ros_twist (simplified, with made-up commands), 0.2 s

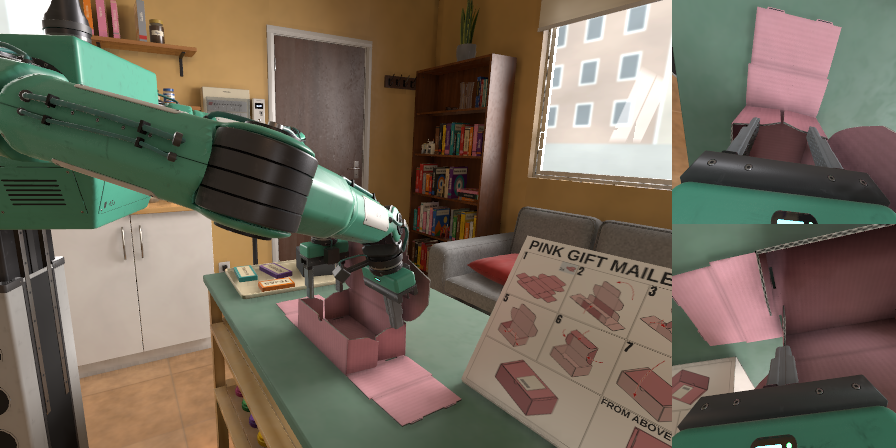R 659 -80 85, 23 10 -97, -43 90 -1, 0. L 525 101 84, 2 -1 -100, 90 44 1, 70. Base. Camera 476 -792 436, 8 98 -21, 100 -8 1

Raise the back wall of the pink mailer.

right_twist: {linear: {x: 0.000, y: 0.000, z: 0.000}, angular: {x: 0.00, y: 0.00, z: 0.00}}
right_gripper: {position: 0.000}
left_twist: {linear: {x: 0.005, y: 0.000, z: 0.003}, angular: {x: 0.00, y: 0.00, z: 0.00}}
left_gripper: {position: 0.066}
cmd_vel: {linear: {x: 0.000, y: 0.000}, angular: {z: 0.00}}
